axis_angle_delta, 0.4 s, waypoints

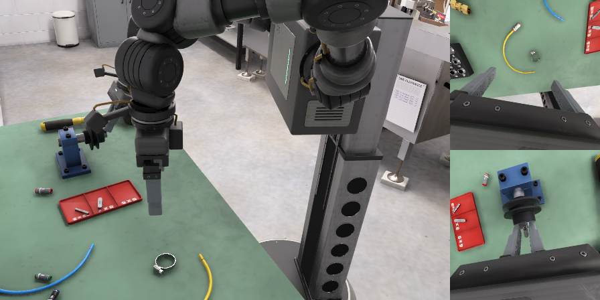R 615 -8 104, 49 19 -85, 36 -93 0, 17. L 449 476 247, 0 0 -100, 0 -100 0, 110. Camera 407 1024 653, -11 -84 -52, -99 10 4

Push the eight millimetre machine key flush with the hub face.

right position: -1.7 -0.7 0.2; rotation: -0.38 0.92 0.00 12.0
left position: 0.0 0.0 0.0; rotation: 0.37 -0.92 0.10 0.1
